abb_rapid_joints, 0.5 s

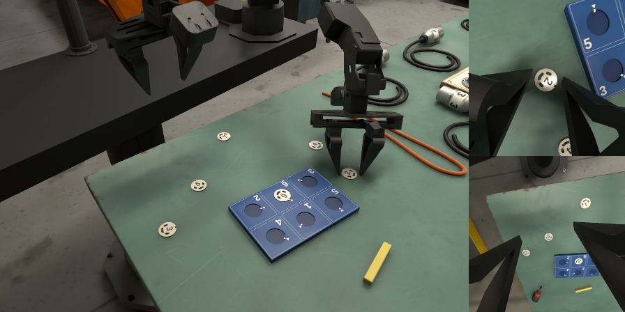R joints 54 30 63 2 88 55, 344 -62 173, -4 1 -100, 1 100 1, 66. L joints 29 49 63 10 45 157, 591 142 12, 28 -30 -91, -72 -69 1, 38. Camera 786 -318 444, -56 51 -66, 68 73 -2
T_ROB_R: MoveAbsJ [54.2,29.9,62.9,2.4,88.3,54.6], vmax, fine, tool0;
T_ROB_R: g_MoveTo 66.0;
T_ROB_L: MoveAbsJ [29.3,49.2,63.0,10.4,44.8,157.5], vmax, fine, tool0;
T_ROB_L: g_MoveTo 37.9;

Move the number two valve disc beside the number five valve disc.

T_ROB_L: MoveAbsJ [29.3,49.3,62.9,10.4,44.7,157.5], vmax, fine, tool0;
T_ROB_L: g_MoveTo 24.1;
